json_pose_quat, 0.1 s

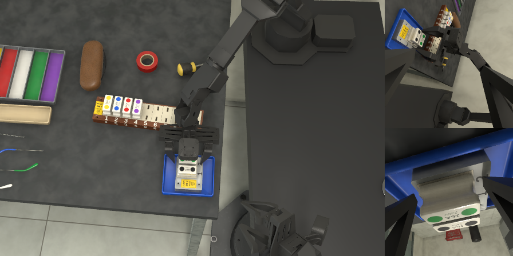R 346 -67 42, 1 45 -90, -100 4 1, 66. L 230 133 265, 60 -68 -42, 4 -50 87, 66. Camera 385 389 1304, -4 -40 -92, -100 -1 4
{"right": {"position": [0.346, -0.067, 0.042], "rotation": [0.161, -0.675, 0.702, 0.162], "gripper": 0.066}, "left": {"position": [0.230, 0.133, 0.265], "rotation": [0.468, 0.824, 0.178, 0.266], "gripper": 0.066}}

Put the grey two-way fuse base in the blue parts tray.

{"right": {"position": [0.346, -0.067, 0.044]}, "left": {"position": [0.230, 0.132, 0.265]}}
